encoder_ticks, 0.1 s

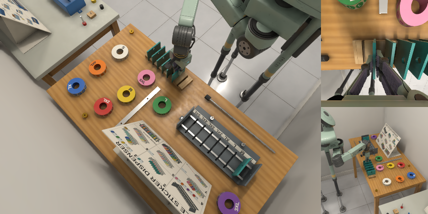R joints 104 107 -73 132 -66 90 33, 504 -184 69, 0 0 -100, -5 -100 0, 5. Torso joints 582. Base. Camera 896 109 904, -22 -26 -94, -70 72 -3
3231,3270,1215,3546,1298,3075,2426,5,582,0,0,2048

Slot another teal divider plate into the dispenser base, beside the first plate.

3232,3272,1222,3543,1305,3078,2425,0,582,0,0,2048
